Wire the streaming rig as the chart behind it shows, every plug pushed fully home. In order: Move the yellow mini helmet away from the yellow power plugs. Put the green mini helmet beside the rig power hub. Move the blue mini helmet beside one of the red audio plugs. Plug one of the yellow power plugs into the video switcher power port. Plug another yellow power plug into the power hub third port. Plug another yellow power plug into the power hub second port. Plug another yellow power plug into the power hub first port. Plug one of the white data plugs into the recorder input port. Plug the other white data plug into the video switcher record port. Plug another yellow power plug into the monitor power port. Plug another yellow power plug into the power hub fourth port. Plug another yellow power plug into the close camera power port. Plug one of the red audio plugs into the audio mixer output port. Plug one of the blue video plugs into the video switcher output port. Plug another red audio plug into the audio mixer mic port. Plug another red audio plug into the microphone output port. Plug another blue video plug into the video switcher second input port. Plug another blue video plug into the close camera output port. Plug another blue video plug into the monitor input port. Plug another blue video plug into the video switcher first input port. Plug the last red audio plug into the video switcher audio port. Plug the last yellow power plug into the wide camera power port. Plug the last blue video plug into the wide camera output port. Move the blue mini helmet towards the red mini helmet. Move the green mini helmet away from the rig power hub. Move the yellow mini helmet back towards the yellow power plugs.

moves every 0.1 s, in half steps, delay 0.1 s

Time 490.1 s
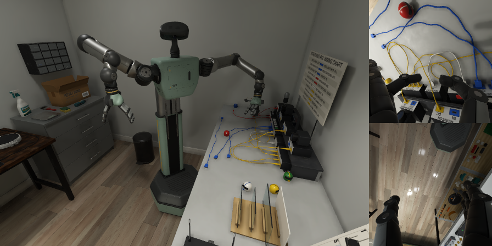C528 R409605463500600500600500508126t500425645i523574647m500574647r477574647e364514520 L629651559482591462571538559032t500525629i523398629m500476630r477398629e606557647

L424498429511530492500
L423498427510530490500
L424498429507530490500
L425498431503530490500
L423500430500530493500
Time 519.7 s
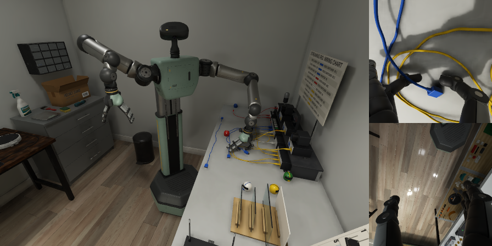C528 R409605463500600500600500508126t500425645i523574647m500574647r477574647e363514521 L597689503490599499599510511031t500525628i523397629m500477631r477398629e618580568

L504476492489488495500
L506478488484482492500
L506480488481480491500
L506480488481480491500
L509480489481480491500
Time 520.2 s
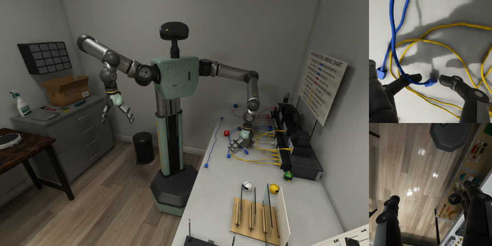C528 R409605463500600500600500508126t500425645i523574647m500574647r477574647e363514521 L598683500497599486597507524031t500525628i523397629m500476631r477398629e620578574

L508480487481480491500
L506480488481480491500
L504482492485484493500
L500490497493492497500
hold
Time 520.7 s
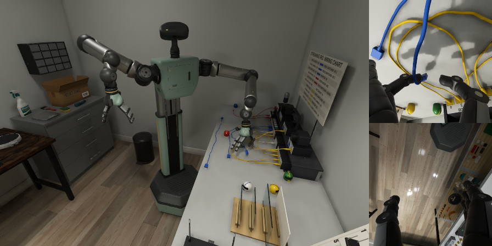C528 R409605463500600500600500508126t500425645i523574647m500574647r477574647e363514520 L600678497507596471592505539031t500525628i523397629m500476631r477398629e621578581

L500500500
hold
hold
hold
hold
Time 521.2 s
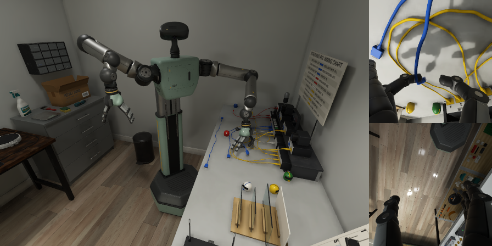C528 R409605463500600500600500508126t500425645i523574647m500574647r477574647e363514520 L600678496507596471592505539031t500525628i523397629m500476631r477398629e621578581

hold
L500506503t500503501m500497500
L498516504t500505501m500494500
L496526505496500505500t500505500m500495500
L496530508494500509500
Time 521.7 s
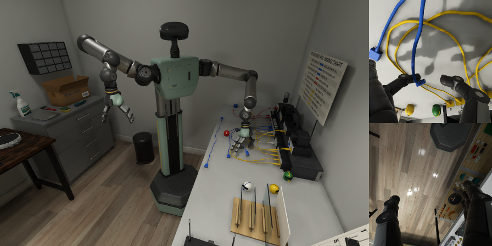C528 R409605463500600500600500508126t500425645i523574647m500574647r477574647e363514520 L600681497506596471592506539037t500528629i523397629m500473631r477398629e621579581

L493532515
L492530516t500501500
L491524511
L490514507
L484508502e497502490
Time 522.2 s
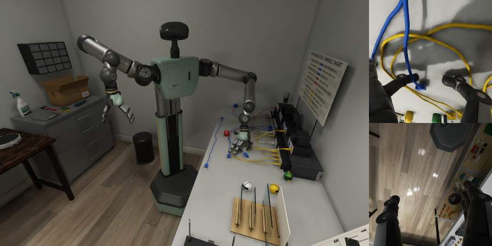C528 R409605463500600500600500508126t500425645i523574647m500574647r477574647e363514520 L598688499503595469591510539042t500531629i523397629m500471631r477398629e621583584

L480502497e498498484
L480498492
L480498492
L484498494
L489496498
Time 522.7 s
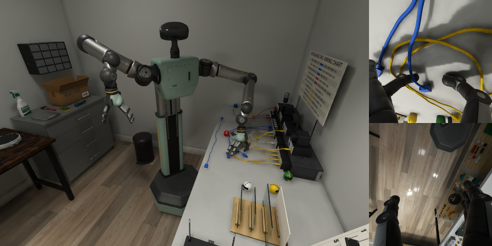C528 R409605463500600500600500508126t500425645i523574647m500574647r477574647e363514520 L593689498503595469591510539042t500531629i523397629m500471631r477398629e620583580

L496484498
L500474497
L502480499
hold
hold
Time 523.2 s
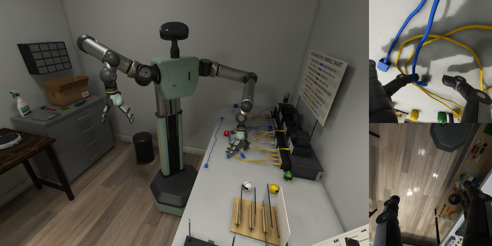C528 R409605463500600500600500508126t500425645i523574647m500574647r477574647e364514520 L592686497503595469591510539042t500531629i523397629m500471631r477398629e620582580

hold
hold
hold
hold
hold
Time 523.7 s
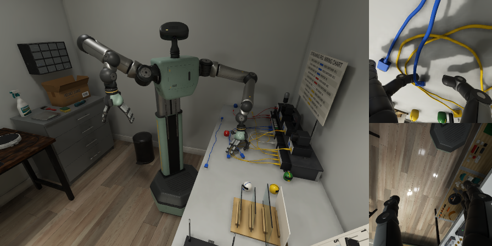C528 R409605463500600500600500508126t500425645i523574647m500574647r477574647e363514520 L592686497503595469591510539042t500531629i523397629m500471631r477398629e620582580

L502496503t500501500m500499500
L505494504t500505503m500495502
L508492504t500508508m500492507
L506492505t500511512m500489511
L506494505t500509512m500490512
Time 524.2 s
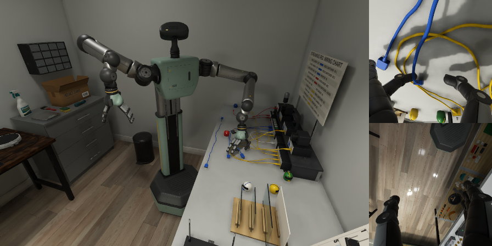C528 R409605463500600500600500508126t500425645i523574647m500574647r477574647e363514520 L593685497503595469591510539053t500536633i523397629m500465635r477398629e620582581

L506494505t500506508
L505494504
L504496505
hold
hold
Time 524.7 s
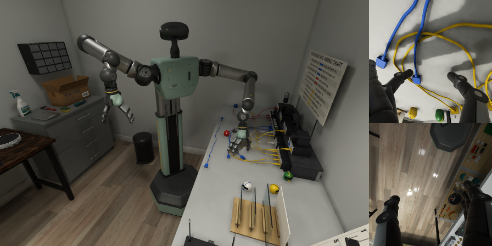C528 R409605463500600500600500508126t500425645i523574647m500574647r477574647e363514520 L595684498503595469591510539070t500545644i523397629m500457645r477398629e621581582

Lt500500499
hold
L500498500t500499498m500502497
L497492492t500496494m500505493
L493488483t500492490m500508489
L491486477t500490487m500510488
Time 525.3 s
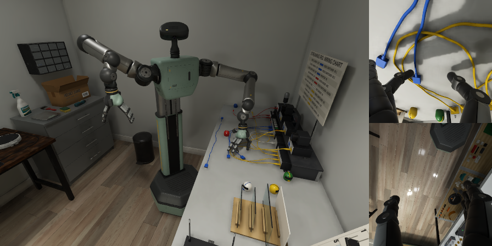C528 R409605463500600500600500508126t500425645i523574647m500574647r477574647e363514520 L595683497503595469591510539066t500543642i523397629m500460643r477398629e621581581

L490484473t500490490m500510492
L488484469502496496500t500493494m500510496
L487484468504494492500t500496497m500503498
L488488469503496493500t500497499m500503499
L487494472t500497501m500503500
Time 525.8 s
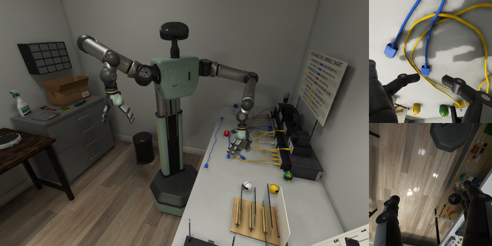C528 R409605463500600500600500508126t500425645i523574647m500574647r477574647e363514520 L592679489506595471591507541038t500530628i523397629m500474631r477398629e619580572

L492504481500500497500t500504505i500501501m500507499
L495510486t500495499i500504503m500514495r500502502
L498516494t500498500i500500501m500501500r500499500
L498516501t500496499i500499499m500496502
Lm500493503
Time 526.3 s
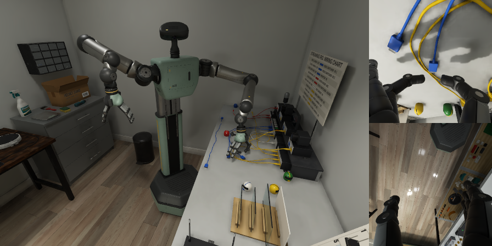C528 R409605463500600500600500508126t500425645i523574647m500574647r477574647e363514521 L589681484508596472591505542026t500527629i523400631m500483628r477398629e616582566

hold
hold
L501520504
L499538506e494514495
L499540506e493516493
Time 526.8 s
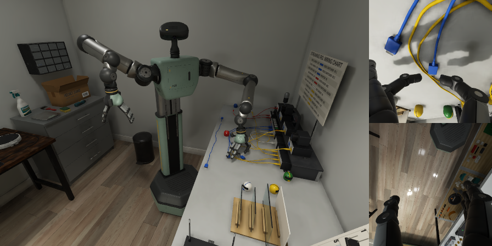C528 R408605463500600500600500508126t500425645i523574647m500574647r477574647e363514521 L590684484508595472591505542032t500526629i523398629m500476631r477397629e616584566

L501530502e494514495
L500518503
hold
L501508504i500501501
Li500500501
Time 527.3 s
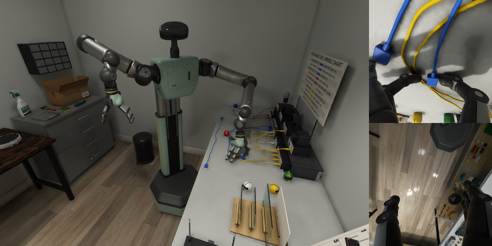C528 R408605463500600500600500508126t500425645i523574647m500574647r477574647e363514520 L589690484508595471591505542031t500525628i523397629m500477630r477397629e615586565

Lt500498501m500501501
Lt500495501m500504501
hold
Lm500499501
Lt500497501
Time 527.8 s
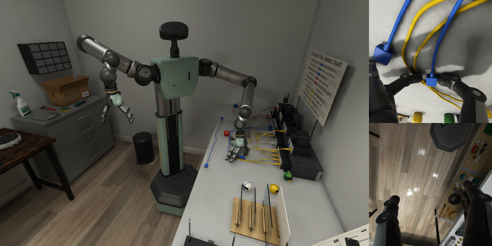C528 R408605463500600500600500508126t500425645i523574647m500574647r477574647e363514520 L589690484508595471591505542026t500522628i523397629m500478630r477397629e615586565

hold
hold
Lt500498500
Lt500498500m500499501
Lt500498500
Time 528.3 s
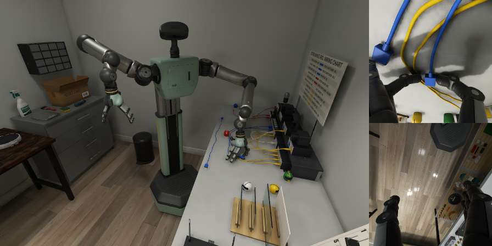C528 R408605463500600500600500508126t500425645i523574647m500574647r477574647e363514520 L589690484508595471591505542026t500519628i523397629m500476629r477397629e615586565

hold
Lt500498501
hold
Lt500498501
hold
Lt500498501
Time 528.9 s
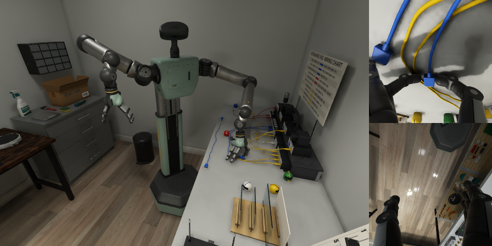C528 R408605463500600500600500508126t500425645i523574647m500574647r477574647e363514520 L589690484508595471591505542024t500517628i523397629m500476629r477397629e615586565

hold
hold
Lt500498501
hold
hold
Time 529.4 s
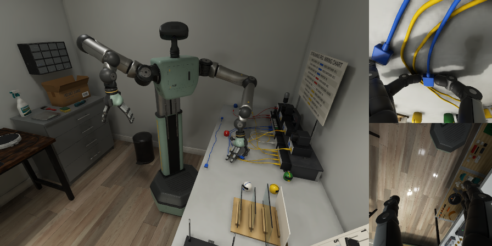C528 R408605463500600500600500508126t500425645i523574647m500574647r477574647e363514520 L589690484508595471591505542022t500516628i523397629m500476629r477397629e615586565

hold
hold
Lt500501499m500503500r500501501
Lt500494496i500504503m500514495r500503503
Lt500487491i500506505m500526486r500506505
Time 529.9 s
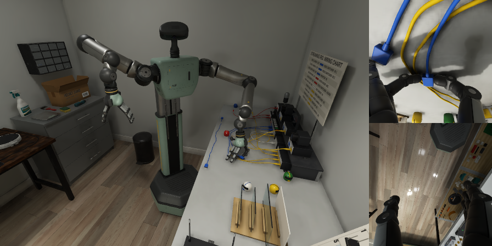C528 R408605463500600500600500508126t500425645i523574647m500574647r477574647e363514520 L589690484508595471591505542020t500515628i523397629m500477629r477397629e615586565

Lt500481486i500506505m500532478r500508506
Lt500480486i500506505m500530480r500507505
Lr500506505
L501498504i500506505r500507504
L501490504m500531480r500507504
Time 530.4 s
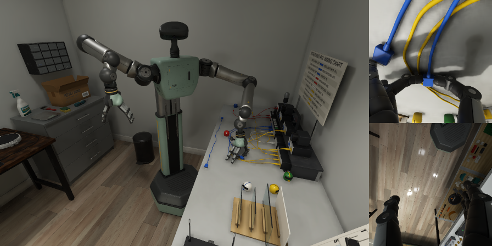C528 R408605463500600500600500508126t500425645i523574647m500574647r477574647e363514520 L589690484508595471591506542016t500514628i523398630m500480628r477406637e615586565

L502478503t500479485i500506505m500531479r500507504
L501468502i500506505r500507504
L498462501t500482487i500506505m500528482r500507504
L500462503t500485490i500507505m500524487r500507504
L500474500t500488493i500507505m500519491r500507503
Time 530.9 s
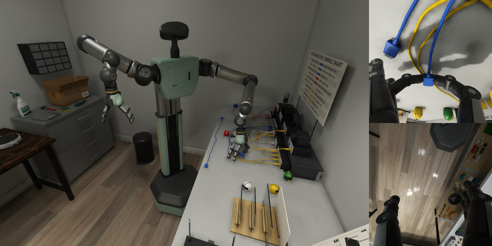C528 R409605463500600500600500508126t500425645i523574647m500574647r477574647e363514520 L589683485508595471591505542015t500513628i523406637m500480629r477418643e616583566

Lt500491494i500507504m500515493r500506503
Li500506504
hold
L504494505i500503502r500500499
L516476508i500499499r500499499
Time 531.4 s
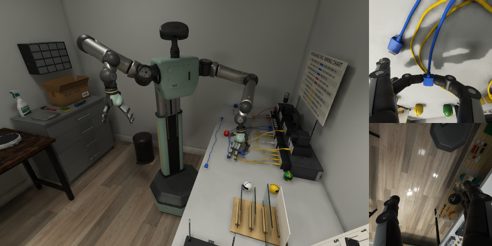C528 R409605463500600500600500508126t500425645i523574647m500574647r477574647e363514520 L589681484508596472591505542015t500514629i523415642m500481629r477424646e617582566

L534464513
L556484519i500499499
L565518522501500502500i500502501r500499500e509498530
L547546518e501510512
L523558508
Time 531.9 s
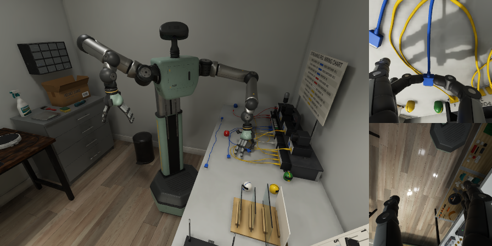C528 R409605463500600500600500508126t500425645i523574647m500574647r477574647e363514520 L602680488508596472591505542015t500514629i523415642m500481629r477423645e619579573

L505550504t500489493i500502501m500517492
L500534503t500487491m500520489
L498524504t500488493i500504502m500518491
L495520504t500486491m500521489
Lt500484489m500524486
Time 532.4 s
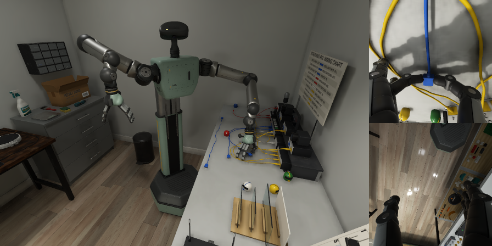C528 R409605464500600500600500508126t500425645i523574647m500574647r477574647e363514520 L604688489505595470590508542015t500514629i523413641m500481629r477423645e619583574

Lt500482487i500507504m500527483
Lm500528482r500499500
Lt500488491i500501501m500522488r500493497
Lt500501498i500491494m500508497r500486492
Lt500511501i500487491m500497501r500478485
Lt500513502i500486490m500495502r500483488
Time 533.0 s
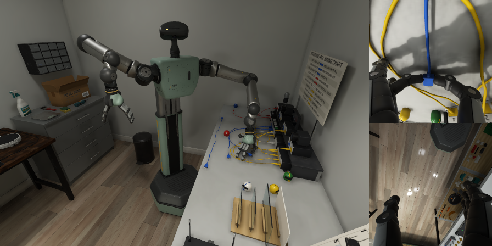C528 R409605463500600500600500508126t500425645i523574647m500574647r477574647e364514520 L604688488504595470590510542016t500514629i523411640m500481629r477417643e619583574

Lt500512501i500489490m500493502r500488491
Lt500506500i500491492m500496501r500494495
Li500492493
Li500492493
Lt500499500
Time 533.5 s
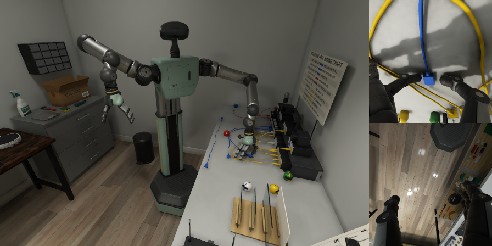C528 R409605463500600500600500508126t500425645i523574647m500574647r477574647e363514520 L604690488507596471590507543033t500526629i523399630m500476631r477398630e618584573

hold
Li500493493m500501500
hold
hold
L490498503
L490490503
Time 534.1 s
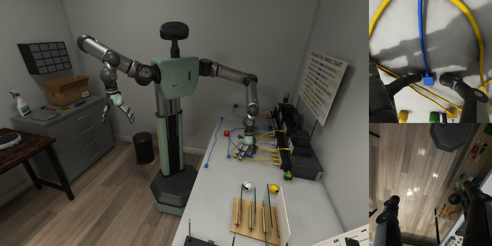C528 R409605463500600500600500508126t500425645i523574647m500574647r477574647e363514520 L604690489507596472590506543032t500526629i523397629m500476631r477397629e618584573

L493478500i500496496
L497462500i500503503
L500460503i500505505
L501474502i500505505
hold
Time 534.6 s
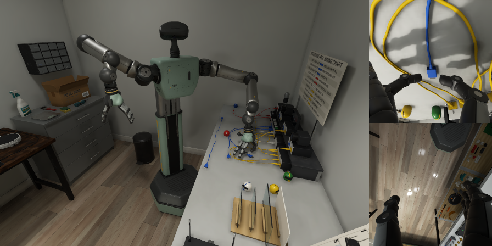C528 R408605463500600500600500508126t500425645i523574647m500574647r477574647e363514520 L603683489508596472591505542031t500525629i523394626m500476631r477397629e619581574

hold
hold
L498498497500478500500
L495500494499460498500
L495500496499470498500
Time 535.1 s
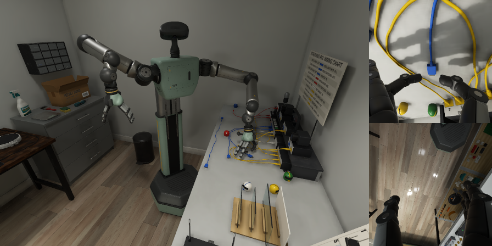C528 R409605463500600500600500508126t500425645i523574647m500574647r477574647e363514520 L603682488511596473585505552031t500525629i523397629m500476631r477397629e619581573

hold
L501498502
hold
hold
hold
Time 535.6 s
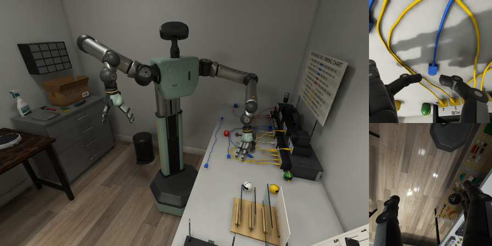C528 R409605463500600500600500508126t500425645i523574647m500574647r477574647e363514520 L603682488514596474580505559031t500525629i523397629m500476631r477397629e618582571

L500520503
L501538504e494514492
L501540504e493514490
L500532503
L498518504
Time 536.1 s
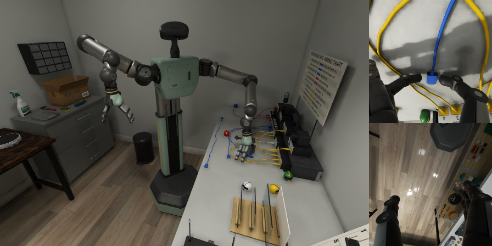C528 R409605463500600500600500508126t500425645i523574647m500574647r477574647e363514520 L603690488514596474580505559031t500525629i523397629m500476631r477397629e617584569

hold
Lm500499500
hold
Lt500500501m500501500
Lt500496501m500505500
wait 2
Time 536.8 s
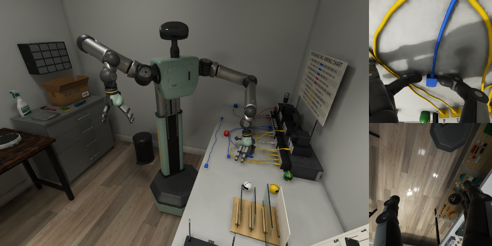C528 R409605463500600500600500508126t500425645i523574647m500574647r477574647e363514520 L603690488514595474580505559029t500525628i523397628m500478630r477397629e617585569

Lt500497501m500505500
hold
Lt500497501m500505500
Lt500497501m500505500
Lt500501501m500501500
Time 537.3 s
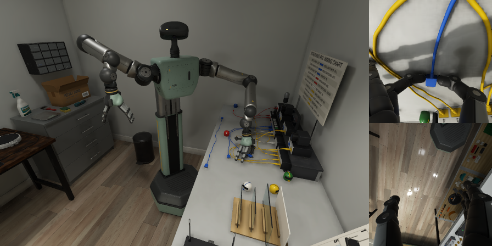C528 R408605463500600500600500508126t500425645i523574647m500574647r477574647e363514520 L603690488514596474580505559019t500521628i523396628m500485630r477397629e617585569

Lt500493497i500503502m500513493r500503503
Lt500485491i500505505m500524482r500505505
Lt500479487i500506505m500531474r500506505
L500504503r500506505
L500496503t500478487i500506505m500532474r500506505
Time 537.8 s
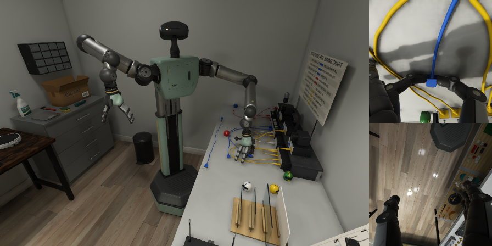C528 R408605463500600500600500508126t500425645i523574647m500574647r477574647e363514520 L603690488513596473580505559015t500520627i523397629m500487629r477402634e617585569

L500488503i500506505r500507505
L501478502i500506505
L501468502t500480487i500506505m500531474r500505504
L500462503t500483490i500506505m500528479r500507504
L498462501500498500500t500486492i500507505m500524484r500507504
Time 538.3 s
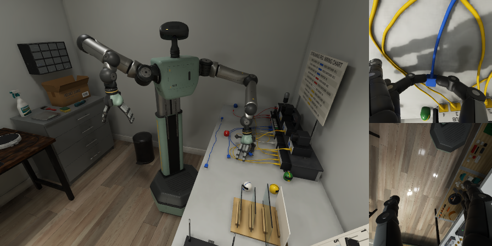C528 R409605463500600500600500508126t500425645i523574647m500574647r477574647e363514520 L603685488514596474580505559015t500519628i523405635m500486630r477410639e618583570

L498474501t500490495i500507505m500519489r500506504
Li500507504m500518489r500505503
Li500506503r500502501
Lr500498498
Li500492495r500492494
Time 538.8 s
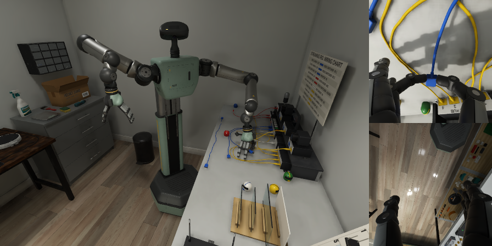C528 R409605463500600500600500508126t500425645i523574647m500574647r477574647e363514520 L603681488514596474580505560015t500519628i523415642m500486631r477419644e618581571

Li500481486r500483489
Lr500481486
hold
hold
Lr500495495
